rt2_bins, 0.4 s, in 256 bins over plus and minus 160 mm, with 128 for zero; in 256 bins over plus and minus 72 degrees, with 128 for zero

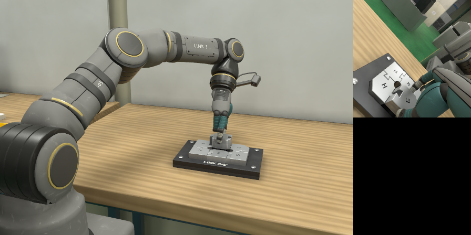R 446 -207 57, 0 1 -100, -100 1 0, 22, tips 13 15 104, 13 61 105, 6 38 53. Base. Camera -273 -325 341, 90 29 -31, 31 -95 0

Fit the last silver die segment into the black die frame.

0 128 128 121 128 128 128 233 128 128 128 128 128 128 128 128 128 128 128 128
